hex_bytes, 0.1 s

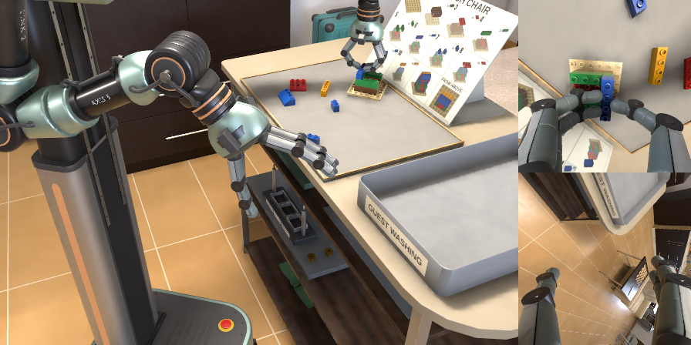R 27 468 607, 61 77 -17, 77 -63 -12, 126, tips 0 -75 146, 12 74 147, -12 74 147. L 272 637 1359, -1 100 0, -92 -1 40, 10, tips 0 16 129, 12 -11 131, -12 -11 131. Base. Camera 712, -2 59 81, 100 3 0

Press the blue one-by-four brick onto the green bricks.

8008008008008008000008008008008008008008008008007FE80180A800800800FFF800800800800800800800800800800800800
